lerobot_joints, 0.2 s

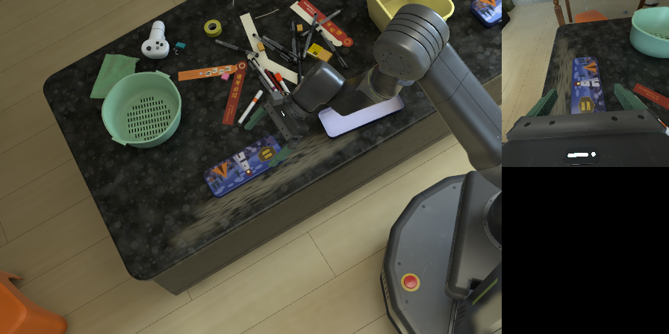R joints -70 55 94 -91 -47 -141, 113 620 502, -57 57 -59, 71 70 0, 110. Torso joints 68. Camera -447 278 1846, 33 24 -91, 27 -95 -15
{"j1.pos": -69.8, "j2.pos": 55.2, "j3.pos": 93.8, "j4.pos": -90.6, "j5.pos": -47.3, "j6.pos": -140.6, "grip.pos": 100, "t1.pos": 68.4}

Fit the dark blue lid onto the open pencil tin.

{"j1.pos": -71.1, "j2.pos": 56.4, "j3.pos": 92.8, "j4.pos": -89.3, "j5.pos": -46.6, "j6.pos": -140.9, "grip.pos": 100, "t1.pos": 68.3}
